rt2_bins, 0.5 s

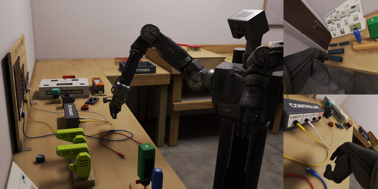R 208 -594 69, 0 -1 -100, -68 -74 1, 6, tips 15 26 91, 15 53 92, 5 36 62, -9 34 55, -18 33 50. L 542 52 303, 0 0 -100, -100 0 0, 81, tips 13 10 103, 18 -89 104, 3 -90 105, -11 -90 102, -24 -88 86. Base. Camera 1341 124 628, -85 -42 -31, -45 89 3

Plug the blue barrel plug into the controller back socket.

0 128 135 108 128 128 130 235 128 128 128 128 128 128 128 128 128 128 128 128 128 128 128 128 128 128 128 128 128 0 128 128 128 128 128 128 128 128 128 128 128 128 128 128 128 128 128 128
